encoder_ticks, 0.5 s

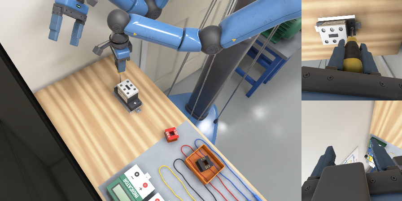R joints 20 20 116 33 -97 77, 612 -276 377, 66 34 -67, -70 -2 -71, 76. L joints -49 35 66 0 -102 -151, 445 -209 184, 0 0 -100, -35 -94 0, 30. Torso joints 840. Base. Camera 834 271 911, -43 -32 -85, -71 70 9
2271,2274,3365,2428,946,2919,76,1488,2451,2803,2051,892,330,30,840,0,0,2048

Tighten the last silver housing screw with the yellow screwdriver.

2271,2274,3365,2428,946,2919,76,1486,2449,2807,2048,891,1042,0,840,0,0,2048
